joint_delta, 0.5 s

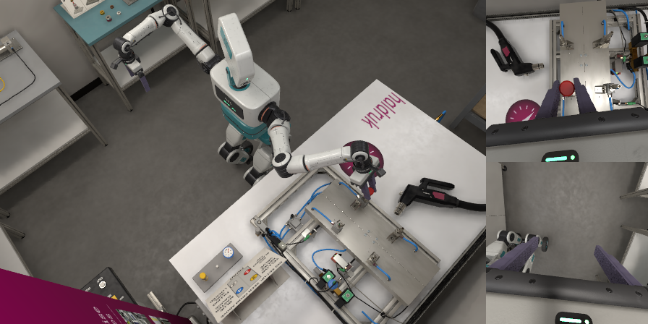R joints -6 124 20 93 -55 98 -167, 379 -442 263, 0 0 -100, 0 -100 0, 128. L joints 120 42 42 80 86 98 -35, 42 761 330, -6 43 -90, 99 11 -1, 31. Torso joints 316. Base. Camera 723 865 1740, -26 -36 -90, -74 67 -6

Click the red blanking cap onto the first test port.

R501500500501500500501500 L540532479475492502491469 B500500500
